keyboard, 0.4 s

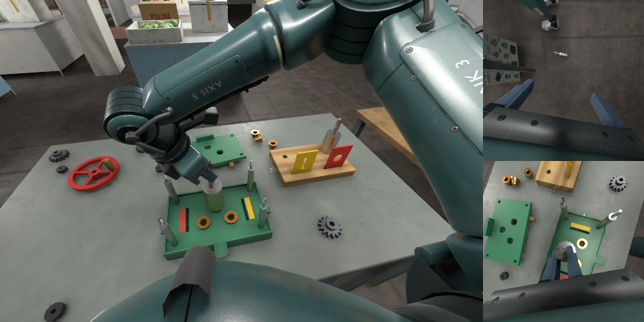R -75 320 281, 34 89 29, 66 0 -75, 13. L -660 470 -308, 30 95 -3, -6 -1 -100, 110. Base. Head -12 45. Camera 1302, 0 70 71, 100 0 0

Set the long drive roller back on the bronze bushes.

R> f4 x13
